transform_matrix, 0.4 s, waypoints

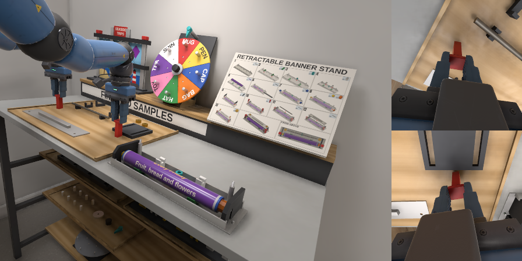R 638 26 996, 0 0 -100, 20 -98 0, 25. L 645 440 995, 0 0 -100, 42 -91 0, 25. Base. Camera 110 -604 1258, 82 48 -32, 54 -83 15
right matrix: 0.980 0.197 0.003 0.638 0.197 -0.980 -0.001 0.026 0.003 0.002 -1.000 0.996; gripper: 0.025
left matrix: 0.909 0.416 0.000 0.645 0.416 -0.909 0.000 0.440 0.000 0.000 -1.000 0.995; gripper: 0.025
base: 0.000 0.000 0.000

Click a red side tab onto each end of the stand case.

right matrix: 0.980 0.197 0.004 0.638 0.197 -0.980 0.001 0.027 0.004 0.000 -1.000 1.001; gripper: 0.013
left matrix: 0.909 0.417 0.000 0.645 0.417 -0.909 0.001 0.440 0.000 0.000 -1.000 1.000; gripper: 0.013
